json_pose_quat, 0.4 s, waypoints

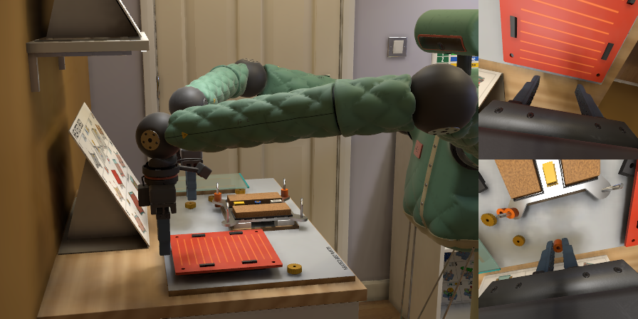R 813 177 81, 0 0 -100, -3 100 0, 16. L 885 440 65, 0 0 -100, -2 100 0, 70. Base. Camera 899 1602 501, -14 -96 -23, -99 14 -1
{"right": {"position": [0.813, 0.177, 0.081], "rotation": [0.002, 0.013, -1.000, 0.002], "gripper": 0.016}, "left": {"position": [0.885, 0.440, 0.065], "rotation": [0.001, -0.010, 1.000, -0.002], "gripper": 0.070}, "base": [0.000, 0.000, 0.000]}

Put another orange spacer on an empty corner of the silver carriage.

{"right": {"position": [0.743, 0.267, 0.113], "rotation": [0.003, 0.014, -1.000, 0.000], "gripper": 0.000}, "left": {"position": [0.885, 0.440, 0.066], "rotation": [0.001, -0.010, 1.000, -0.001]}}
